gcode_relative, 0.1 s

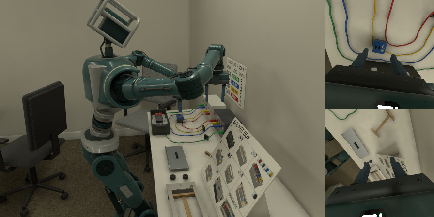R 431 -292 336, 0 0 -100, 87 -50 0, 58. L 506 270 96, 0 -1 -100, -33 -94 1, 64. Base. Camera -199 -1340 728, 32 88 -34, 94 -35 -3

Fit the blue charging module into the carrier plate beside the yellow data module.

T2 G91 G1 X0.6 Y-0.3 Z-1.6
